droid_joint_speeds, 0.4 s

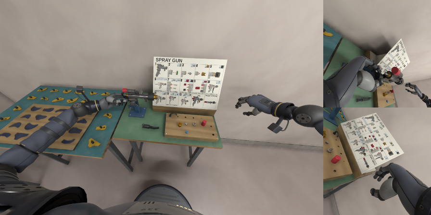R joints 52 85 -62 111 85 -24 -18, 546 -361 972, 41 1 -91, 72 61 33, 30, tips 15 24 125, 24 69 126, 6 69 125, -10 40 66, -22 39 59. L joints 10 60 -17 98 138 -38 20, 530 251 990, 2 -100 0, -97 -2 24, 14, tips 16 -32 124, 24 -61 125, 6 -61 125, -10 -40 61, -21 -40 55. Torso joints 684. Base. Camera 129 10 1394, 67 8 -74, 12 -99 0

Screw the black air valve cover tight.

[0.00, 0.00, 0.00, 0.01, -0.03, 0.00, 0.03, 0.69, 0.000, 0.000, 0.000, 0.000, 0.000, 0.000, 0.000, 0.000, 0.000, 0.000, 0.000, 0.000, 0.000, 0.000, 0.000, 0.04, -1.03, 0.68, -0.60, 0.14, -0.93, -2.02, 0.86, -0.004, 0.054, 0.020, 0.007, -0.030, 0.010, 0.001, -0.028, 0.012, 0.000, 0.001, 0.004, -0.002, 0.000, 0.000, 0.002, 0.000, 0.000, 0.000]
